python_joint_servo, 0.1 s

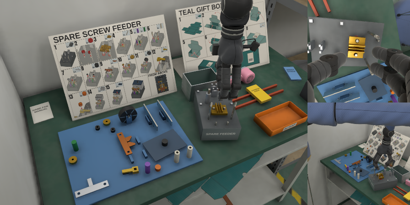R joints 89 64 -112 113 -70 -2 -2, 588 -421 168, -11 7 -99, -75 65 13, 40, tips 0 -32 176, 15 31 178, -15 31 178. Torso joints 900. Base. Camera 268 198 734, 52 -51 -69, -69 -72 0
arm.servo_j([1.545, 1.118, -1.949, 1.966, -1.225, -0.037, -0.031])
arm.gripper.move(0.040)
arm.move_thumb(0.000, -0.032, 0.176)
arm.move_index(0.015, 0.031, 0.178)
arm.move_middle(-0.015, 0.031, 0.178)
torso.move(0.900)
base.move(0.000, 0.000, 0.000)

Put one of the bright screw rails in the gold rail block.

arm.servo_j([1.578, 1.122, -1.956, 1.977, -1.246, -0.014, -0.022])
arm.gripper.move(0.041)
torso.move(0.897)
base.move(0.000, 0.000, -0.001)
